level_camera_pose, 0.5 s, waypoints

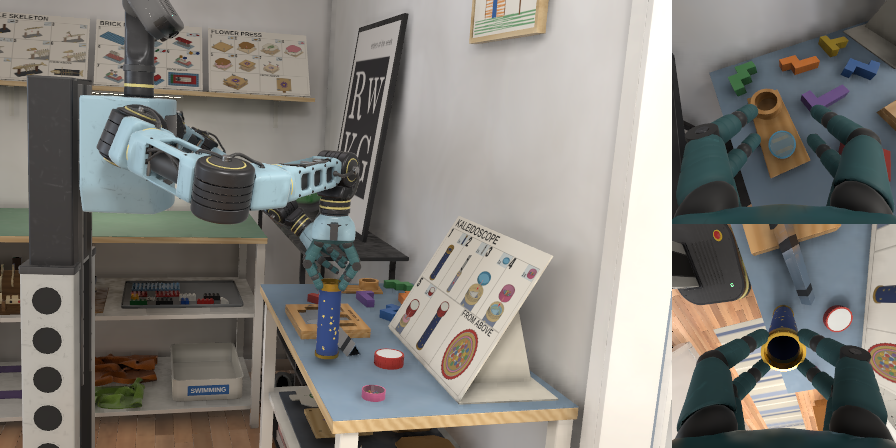R 9 341 1353, 0 100 0, 100 0 1, 28, tips 19 -23 129, 19 21 130, -19 22 130, -19 -22 130. L 40 421 1892, 78 59 -21, -26 0 -97, 54, tips 19 35 131, 19 -35 131, -19 -35 131, -19 35 131. Camera 501, 1 17 99, 100 -5 0
R502585588500600500600500501028t500500500i500500500m500500500r500500500 L510605723578559479474500403054t500500500i500500500m500500500r500500500

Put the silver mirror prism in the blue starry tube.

R503588578500600500598500521013t499515495i500475489m500475489r500527488 Lm500499500
